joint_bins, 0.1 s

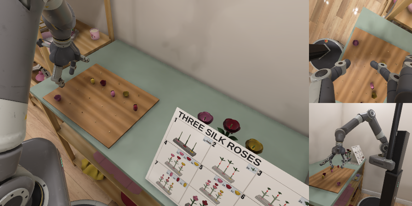R joints -34 30 37 108 -23 51 10, 244 504 154, -15 14 -98, 65 76 1, 57, tips 0 -41 176, 30 123 159, 0 39 178, -30 123 159. Torso joints 766. Camera 268 -271 764, 31 60 -74, 91 -42 3

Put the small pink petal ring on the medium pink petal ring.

119 132 126 130 127 120 139 96 128 128 128 128 128 128 128 128 128 128 128 128 128
